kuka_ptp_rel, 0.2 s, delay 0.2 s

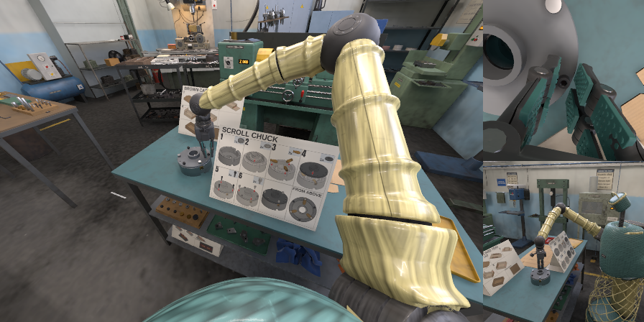R joints 127 25 45 98 -56 -62 -121, 774 -97 86, 1 1 -100, -15 -99 -1, 19. Torso joints 557. Base. Head -20 40. Camera 130 -30 555, 72 -27 -64, -35 -94 0

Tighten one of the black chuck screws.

PTP_REL {A1 0.54, A2 -0.34, A3 -0.74, A4 0.06, A5 0.55, A6 0.46, A7 1.87}
GRIP(6.7)
